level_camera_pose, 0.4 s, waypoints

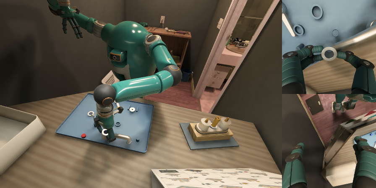R -426 234 870, 1 100 0, 83 -1 -55, 126, tips 0 -75 146, 12 74 147, -12 74 147. L -125 503 327, -10 99 2, 64 9 -76, 27, tips 0 24 129, 12 -20 131, -12 -20 130. Base. Camera 545, 4 63 78, 100 -7 0
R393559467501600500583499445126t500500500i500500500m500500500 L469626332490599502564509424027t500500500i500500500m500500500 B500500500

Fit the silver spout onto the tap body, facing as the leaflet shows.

R393559468 L469622332500600499565499424012t500481490i500517491m500515493
